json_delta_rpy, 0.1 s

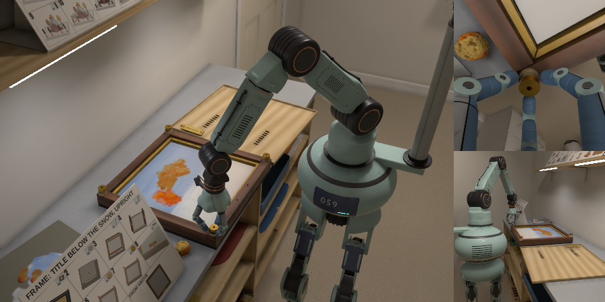R 374 -298 80, 2 -1 -100, -48 88 -2, 32, tips 0 -24 146, 21 12 146, -21 12 147. Base. Camera 1312 150 1110, -74 -32 -59, -41 91 1

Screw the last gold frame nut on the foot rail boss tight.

{"arm": {"grip": 0.17, "thumb": {"thumb_x": 0.0, "thumb_y": 2.0, "thumb_z": 0.0}, "index": {"index_x": -1.6, "index_y": -1.0, "index_z": 0.0}, "middle": {"middle_x": 2.0, "middle_y": -1.1, "middle_z": 0.0}}}
